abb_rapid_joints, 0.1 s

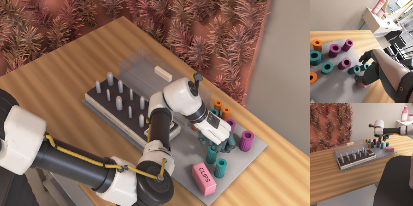R joints -9 53 89 18 -91 108, 294 -632 914, 0 0 -100, -27 -96 0, 46, tips 15 16 124, 24 77 125, 6 77 125, -10 40 67, -21 39 60. Torso joints 453. Base. Camera -393 -492 1875, 66 3 -75, 5 -100 1
MoveAbsJ [-9.5,53.4,89.5,17.8,-91.2,107.9], vmax, fine, tool0;
g_MoveTo 45.6;
Set_thumb [15.1,16.4,124.1];
Set_index [23.7,76.9,125.3];
Set_middle [6.0,77.1,124.9];
Set_ring [-9.8,40.1,66.6];
Set_little [-21.5,39.0,60.1];
Set_torso [452.6];
Set_base [0.0,0.0,0.0];

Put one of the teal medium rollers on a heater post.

MoveAbsJ [-9.5,53.2,89.4,17.6,-91.0,107.9], vmax, fine, tool0;
g_MoveTo 46.0;
Set_thumb [15.2,16.4,124.1];
Set_index [23.6,77.3,125.1];
Set_middle [6.0,77.2,125.0];
Set_ring [-9.9,40.1,66.7];
Set_little [-20.9,38.8,59.3];
Set_base [0.2,0.1,0.0];
